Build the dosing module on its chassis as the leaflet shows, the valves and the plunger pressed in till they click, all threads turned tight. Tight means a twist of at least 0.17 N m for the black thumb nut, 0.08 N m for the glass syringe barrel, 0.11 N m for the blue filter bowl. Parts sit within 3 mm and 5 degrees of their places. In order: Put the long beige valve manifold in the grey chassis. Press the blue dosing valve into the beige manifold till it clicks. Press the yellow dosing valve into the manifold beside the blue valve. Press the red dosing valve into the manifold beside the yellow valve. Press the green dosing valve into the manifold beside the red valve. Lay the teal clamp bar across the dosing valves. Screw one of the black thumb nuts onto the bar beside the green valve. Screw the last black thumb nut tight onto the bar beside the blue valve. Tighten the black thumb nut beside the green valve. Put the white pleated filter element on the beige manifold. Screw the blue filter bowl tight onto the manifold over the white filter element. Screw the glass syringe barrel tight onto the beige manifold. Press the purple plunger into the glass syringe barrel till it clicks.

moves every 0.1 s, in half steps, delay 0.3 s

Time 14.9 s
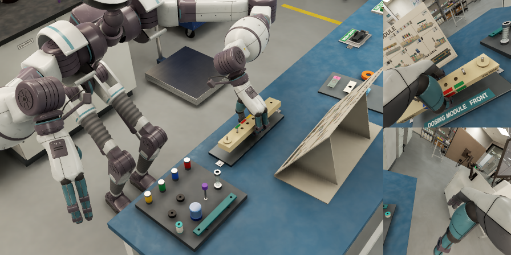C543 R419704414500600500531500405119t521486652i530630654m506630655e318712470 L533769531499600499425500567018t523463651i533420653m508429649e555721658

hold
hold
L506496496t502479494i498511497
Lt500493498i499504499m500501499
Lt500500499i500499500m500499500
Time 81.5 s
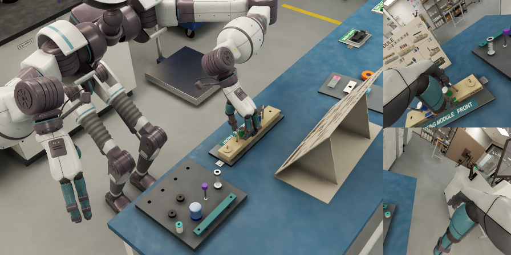C543 R419704414500600500531500405119t521486652i530630654m506630655e318712470 L525761522500600500426500567035t522468652i534412654m509414654e554714645

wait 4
L500502500
hold
hold
hold
L500486500t500502500i500498500m500499500
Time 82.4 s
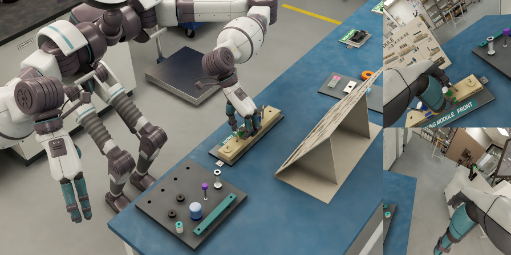C543 R419704414500600500531500405119t521486652i530630654m506630655e318712470 L525762522500600500426500567033t521468654i534415654m509415654e554714645

L500470498
L496454490i500499500e496468486
L493450480
L485454454
L480464429
L473474407e477478401
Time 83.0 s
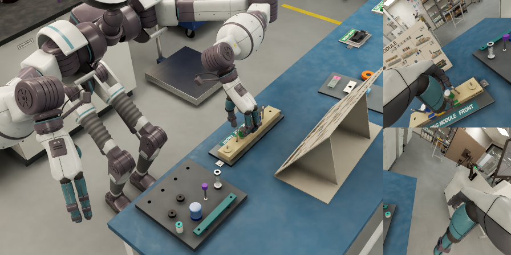C543 R419704414500600500531500405119t521486652i530630654m506630655e318712470 L524752519500600500426500567036t521470654i534414654m509414654e553709643

L469482395
L467488389
L467494391e461490395
L467498391
L467500389
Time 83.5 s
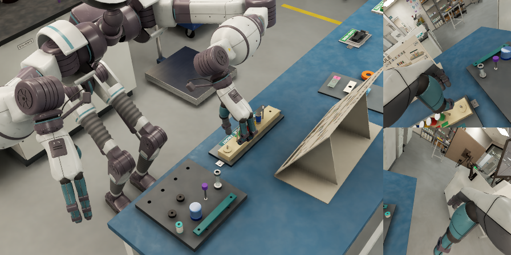C543 R419704414500600500531500405119t521486652i530630654m506630655e318712470 L516747494500600500426500567036t521470654i534414654m509414654e547705619

L467504389
L467506389e441496402
L469512389498500500500e437496406
L469516391
L471524401
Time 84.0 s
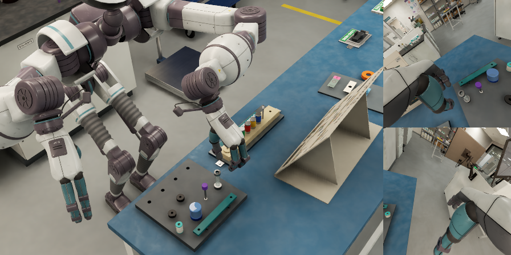C543 R419704414500600500531500405119t521486652i530630654m506630655e318712470 L509747469500600501426499567036t521470654i534414654m509414654e534704593

L475532411
L482542433
L489552458e471524467
L497550480e488522486
L502546494e500520498
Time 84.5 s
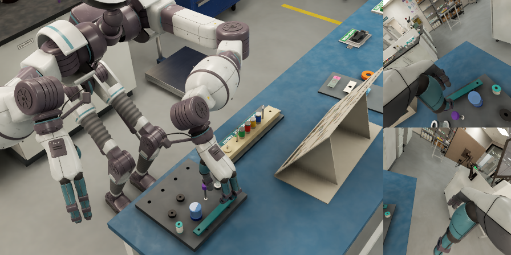C543 R419704414500600500531500405119t521486652i530630654m506630655e318712470 L502754445499600501426499567036t521470654i534414654m509414654e518708573

L502532500
L500522502
hold
L500502500500498500500
hold
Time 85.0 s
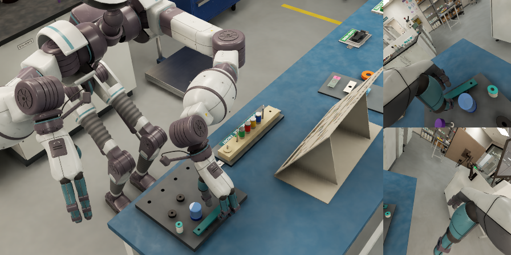C543 R419704414500600500531500405119t521486652i530630654m506630655e318712470 L501764442500600500426500567036t521470654i534414654m509414654e516712571

hold
hold
L502508504
L504516506
L504520504
L504516502
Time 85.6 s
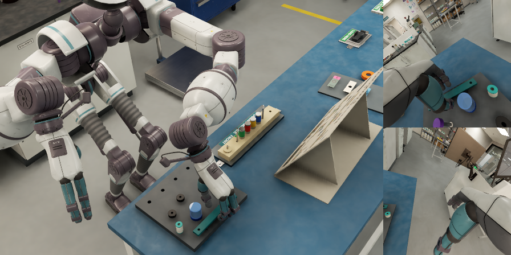C543 R419704414500600500531500405119t521486652i530630654m506630655e318712470 L501764443500600500425500566036t521470654i534414654m509414654e516713571

L500516500
L500518500
hold
hold
hold
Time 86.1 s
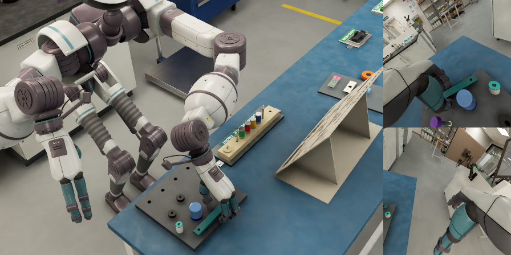C543 R419704414500600500531500405119t521486652i530630654m506630655e318712470 L502768443500600500425500566036t521470653i534414654m509414654e517715572

L498502498t500497500i500501500m500501501
L498496498t500494500i500504500m500504501
hold
Lt500495500i500504500m500506500
Lt500495500i500505500m500506500
Lm500506500
